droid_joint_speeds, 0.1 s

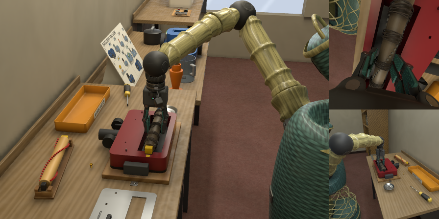R joints 147 45 49 120 124 77 -33, 591 -198 55, 0 0 -100, 100 -3 0, 46. Torso joints 403. Camera 432 1051 744, 9 -89 -44, -99 -11 2

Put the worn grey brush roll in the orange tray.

[0.09, -0.04, 0.08, -0.15, 0.15, 0.18, -0.08, 0.67, 0.000]
